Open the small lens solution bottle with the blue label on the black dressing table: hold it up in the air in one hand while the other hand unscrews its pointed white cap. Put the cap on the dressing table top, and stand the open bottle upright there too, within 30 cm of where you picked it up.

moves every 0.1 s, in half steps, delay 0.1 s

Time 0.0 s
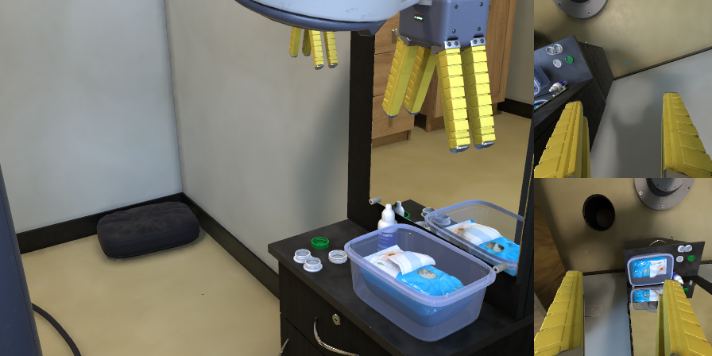C523 R550555410500600500469500595110e512499333 L526566560500600500469500595110e442518578

hold
R498508508498490501500 L499504498500508500500
R495518524493476504500 L496512497500522500460
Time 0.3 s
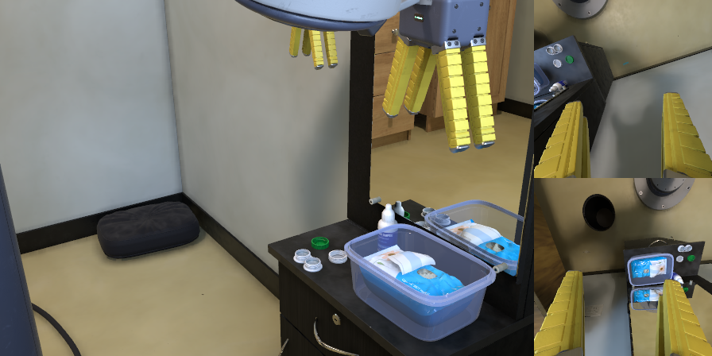C523 R550556411500600499465501594110e513499333 L526567560500600500473500596110e442518578

R491530542489460504500 L494520494500538500460
R489538554486450503460 L491524491500550500460
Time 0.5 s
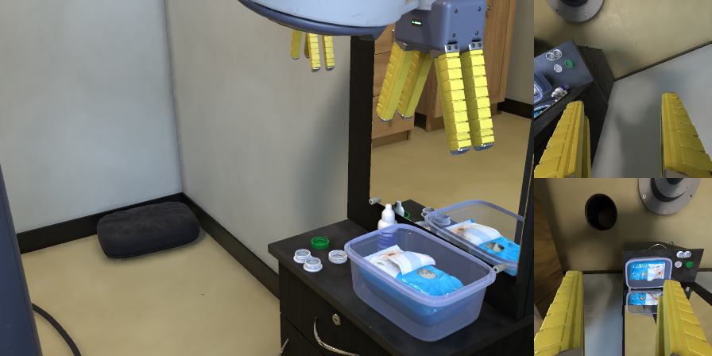C523 R549559416498600495450504587108e515501339 L525569560500600500487500599091e441519577

R486544561485442502460 L488524486500558500460
R484546566484436500460 L487524484500562500460
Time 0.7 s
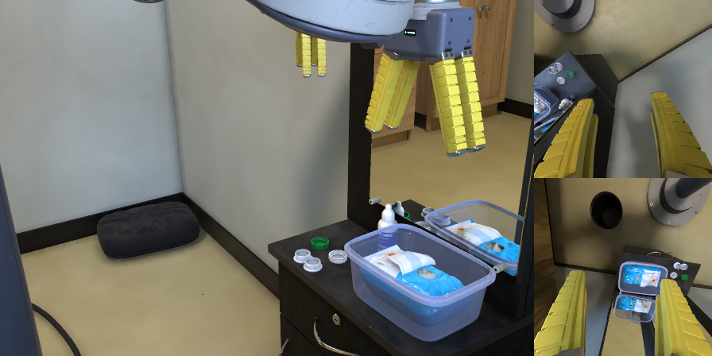C523 R548563421499600490437507578093e517504346 L524571558500600500503500600072e440522576

R484544571483432498464e513542584 L487524480500564500470e487530489
R484544571484432495500 L485524477500566500500
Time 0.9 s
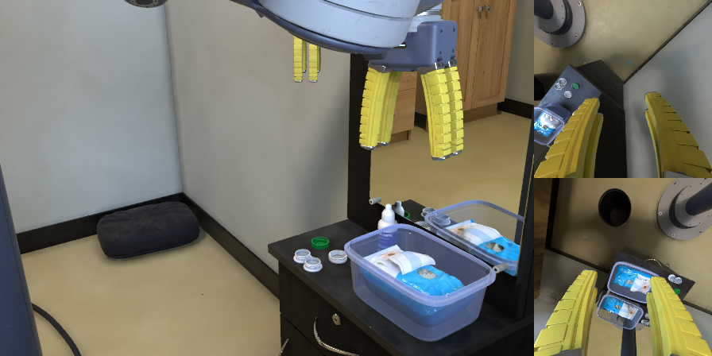C523 R546568428502599484421511560066e519508355 L523574557500600500526500597061e439524575

R485544572486434492500 L483522473500566500500
R484544573487434489500 L482520471500566500500
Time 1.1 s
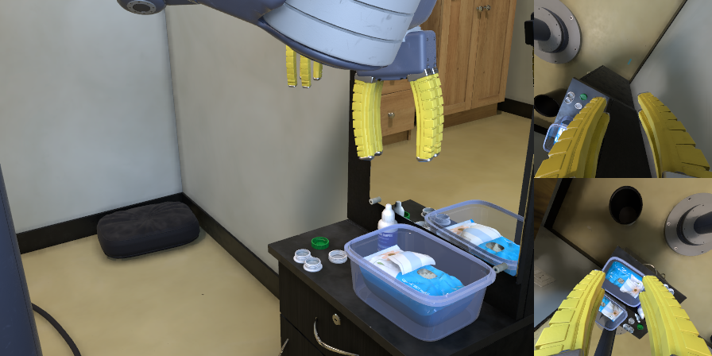C523 R545573437511597480407517533057e519512363 L521576553500600500553500585042e438527575

R482542574488434486500 L482518469500564500500
R483542572489434485500e481556556 L481518467500564500500
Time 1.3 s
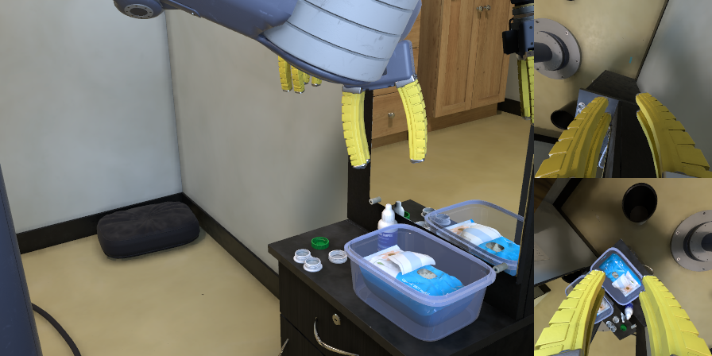C523 R543578445520596479403522509057e518517370 L519578550500600500571500570042e437529574

R483540572490434483500e475558550 L481516462500564500500
R482540570491434480500 L480514461500566500500
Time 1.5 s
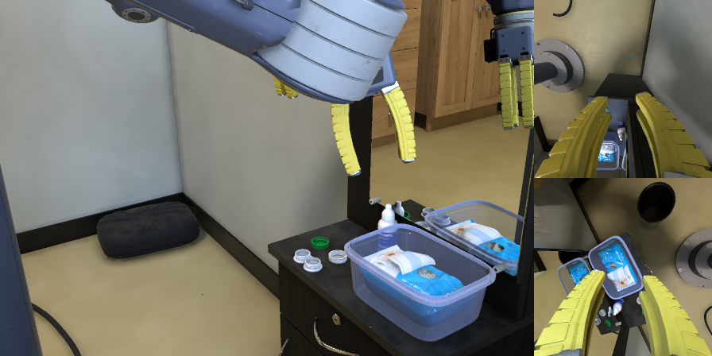C523 R542581450527594481404526491057e516523376 L517580547500600500582500557042e436531573

R483542572490434478500 L482512460500566500500e492524486
R483542569491436475500 L479512459500564500500e492524486
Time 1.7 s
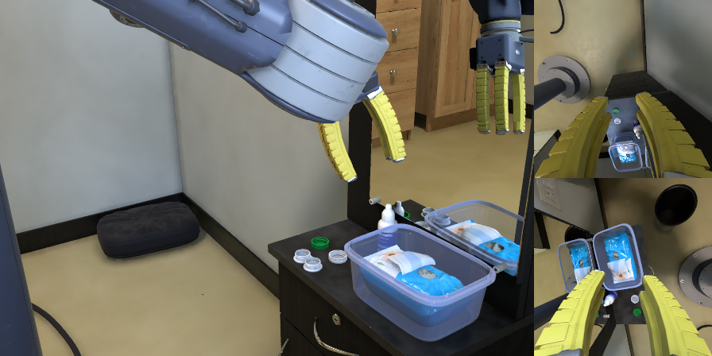C523 R540585458538591485411532468057e513528381 L515581543500600501594499535042e435533572

R484542566492438473500 L480512456498564501500e494522485
R483544564491438471500 L480508456500564500500
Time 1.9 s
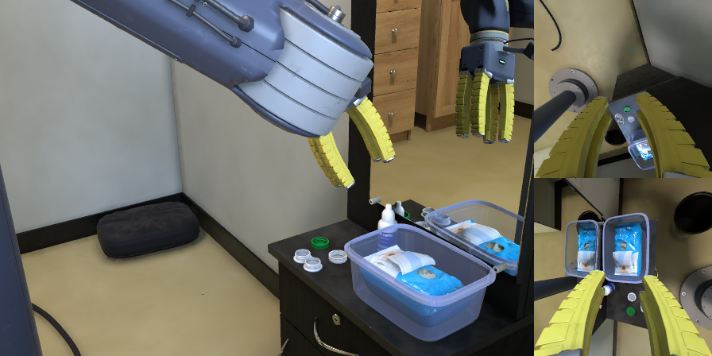C523 R538591466551585493427539444057e511532384 L513582537500600500600500507042e434536570

R487544562490438469500 L481508453500564500500
R488546560488440466500e494506522 L483506452500566500500
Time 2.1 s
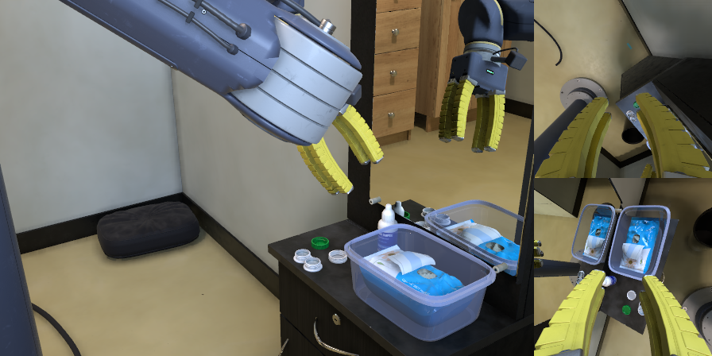C523 R536595473561579502446543428057e510534387 L511583532501600500599499484042e434537569

R489548554487442464500e498502524 L483506452498566501500
R491548549486444462500e499502526 L483506452498564501500
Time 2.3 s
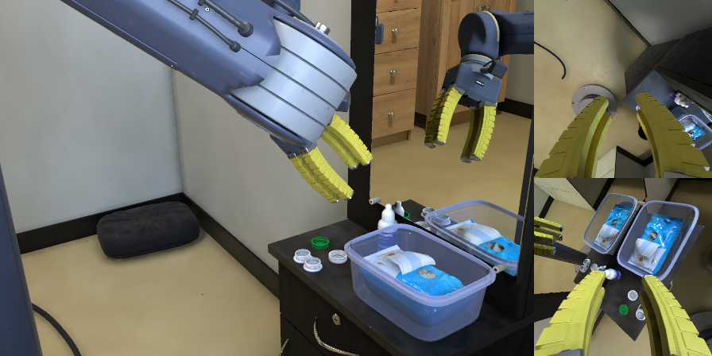C523 R535600478570571511468544416057e509534390 L509583527500600500592500461042e434539568

R493552541483446461500e495504528 L483506452500564500500
R494554538481448458500e493506533 L484504451500566500500
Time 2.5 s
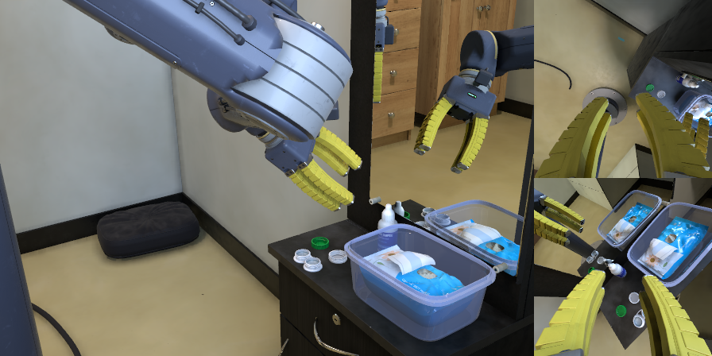C523 R534604482575564518485543411057e508535393 L507584524500600500584500446042e434541566

R498558529477452455500e489510538 L485504453500564500500
R500560521475456455500 L487504452500564500500
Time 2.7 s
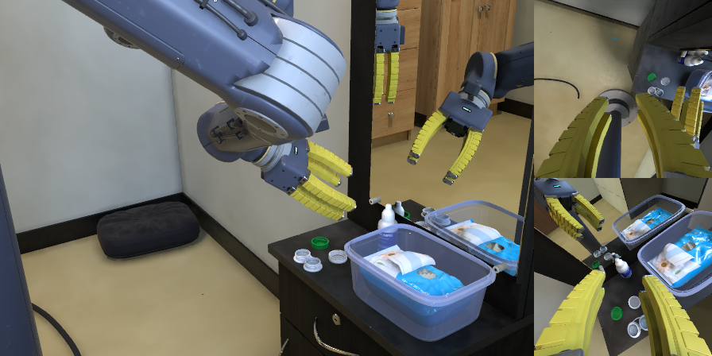C523 R534610485580553526507536407057e507536398 L506584519501600500569500428042e434542564

R504562511473462456500 L488504454501562502500e507516476
R507560505471468457500 L491502459500556500500e507514476
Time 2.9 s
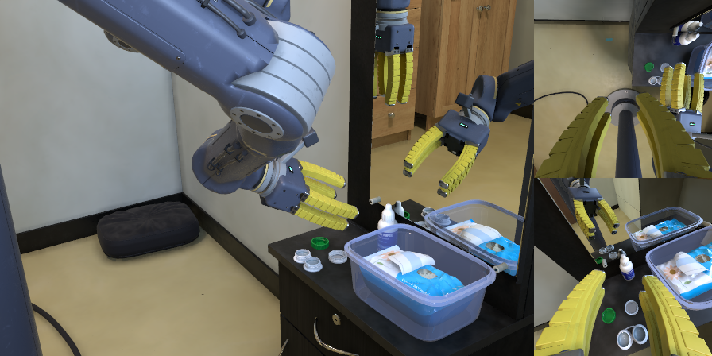C523 R535618487585540534528520406057e505538402 L504585513500600500546500411042e435544561

R510552497472476463500 L493500467500546500500e505512481
R508542493476484470500e467536514 L495500475500538500500
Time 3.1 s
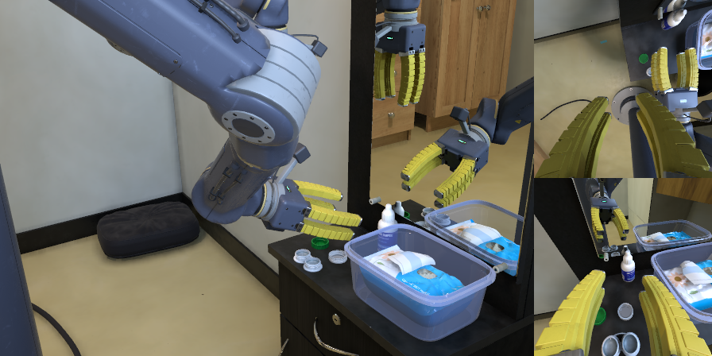C523 R535623487587532538538507408057e501541406 L504585510500600500532500405042e435545559

R508526493485492481500e474530499 L496500481498524501500
R502514495 L498500492498510501500
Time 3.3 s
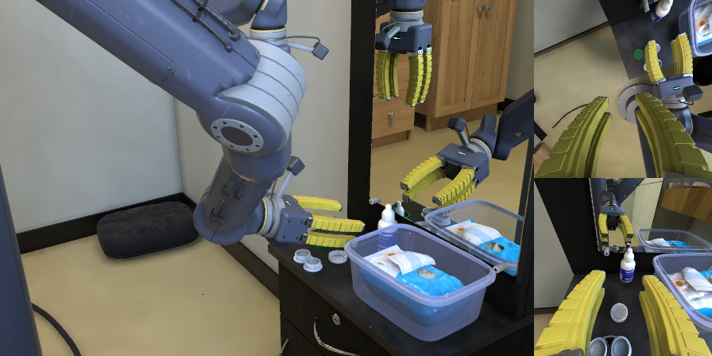C523 R536625486588529538540500408057e498545406 L503585508500600500525500403042e436546558

L500500500500502500500
hold
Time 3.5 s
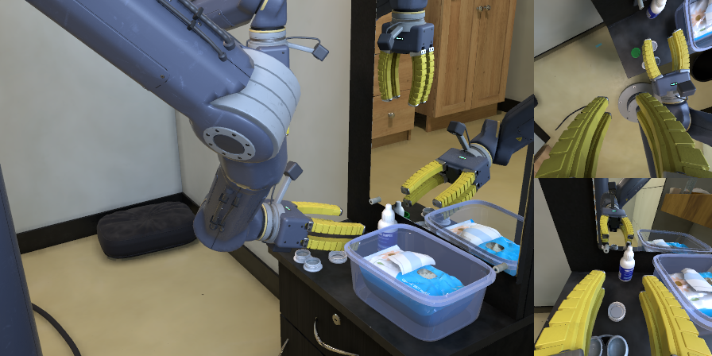C523 R536625486588529538540500408057e498545406 L504585508500600500524500403042e436546558

hold
hold
R518508504500502500500
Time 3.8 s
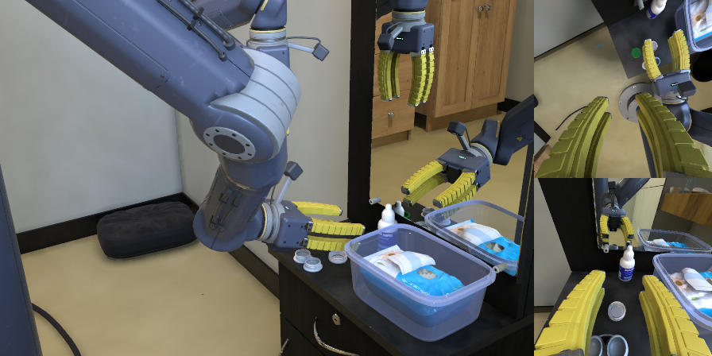C523 R536625486588529538540500408057e498545406 L504585508500600500524500403042e436546558

R538516511500504500500
R552522519500506500500e475514530
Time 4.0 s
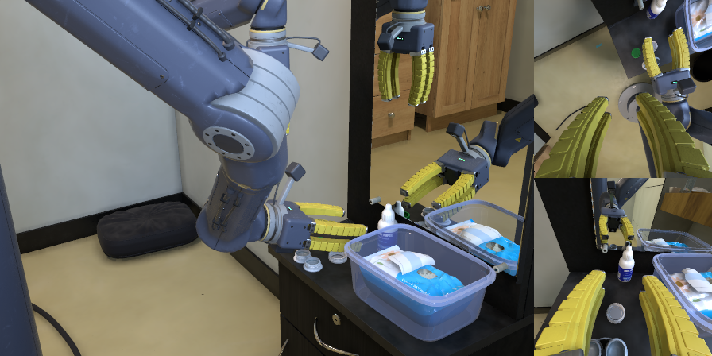C523 R540627487588529537539500408057e497545409 L504585508500600500524500403042e436546558

R556524519500506500500e468518534
R554524518500506500500e470514540
